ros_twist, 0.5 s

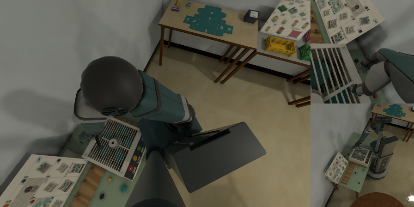R 163 483 907, 2 -1 -100, 21 98 -1, 43, tips 15 16 125, 24 73 125, 6 74 125. Base. Camera -8 152 1573, 34 -13 -93, -37 -93 0

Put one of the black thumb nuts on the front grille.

twist: {linear: {x: 0.119, y: 0.140, z: -0.089}, angular: {x: 0.01, y: 0.03, z: -0.18}}
gripper: {position: 0.027}
thumb: {thumb_x: 0.000, thumb_y: 0.026, thumb_z: -0.003}
index: {index_x: -0.002, index_y: -0.011, index_z: -0.002}
middle: {middle_x: 0.000, middle_y: -0.009, middle_z: -0.002}
cmd_vel: {linear: {x: 0.000, y: 0.000}, angular: {z: 0.000}}
